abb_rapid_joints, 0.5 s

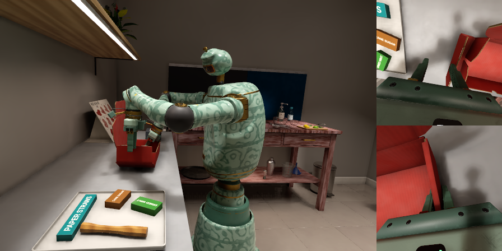R joints 104 34 -115 123 75 -87 130, 480 -132 23, 47 -2 -88, -7 -100 -1, 16. L joints 94 43 -76 103 130 -129 99, 506 221 132, 3 7 -100, -9 -99 -7, 52. Torso joints 271. Base. Camera 383 1105 384, -12 -98 -17, -99 11 5
T_ROB_R: MoveAbsJ [103.5,34.1,-115.1,123.4,75.1,-87.4,130.1], vmax, fine, tool0;
T_ROB_R: g_MoveTo 16.4;
T_ROB_L: MoveAbsJ [94.1,43.1,-76.5,102.8,130.4,-128.6,99.4], vmax, fine, tool0;
T_ROB_L: g_MoveTo 52.3;
Set_torso [271.4];
Set_base [0.0,0.0,0.0];

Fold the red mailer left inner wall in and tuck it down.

T_ROB_R: MoveAbsJ [101.9,33.7,-116.0,122.8,71.5,-87.6,131.4], vmax, fine, tool0;
T_ROB_L: MoveAbsJ [85.2,40.5,-67.2,114.1,109.0,-117.6,101.8], vmax, fine, tool0;
T_ROB_L: g_MoveTo 73.8;
Set_base [0.0,0.1,0.0];
